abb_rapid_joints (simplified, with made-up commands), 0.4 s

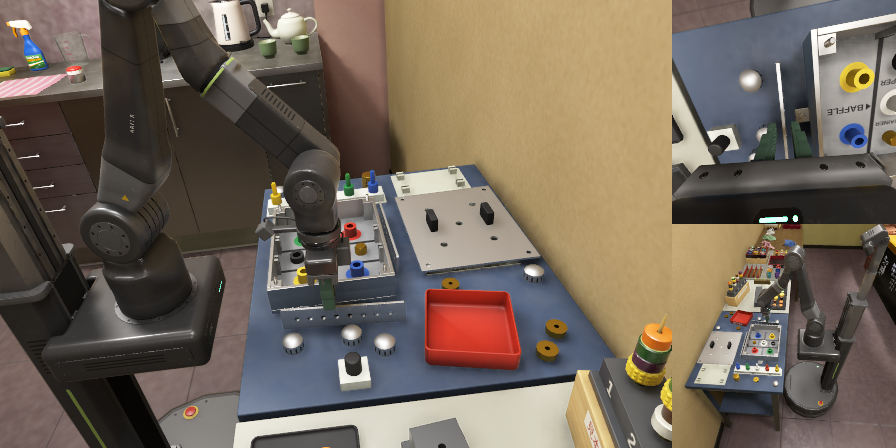R joints 11 29 108 0 43 -7, 413 -136 62, 0 0 -100, 7 100 0, 20. Torso joints 501. Base. Camera 438 -750 608, 0 84 -54, 99 -7 -10
MoveAbsJ [11.1,28.9,108.3,-0.2,42.6,-6.7], v10, fine, tool0;
g_MoveTo 20.3;
Set_torso [500.8];
Set_base [0.0,0.0,0.0];

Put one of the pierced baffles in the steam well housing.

MoveAbsJ [11.2,31.8,109.5,-0.2,38.5,-6.8], v60, fine, tool0;
Set_base [0.1,0.0,0.0];
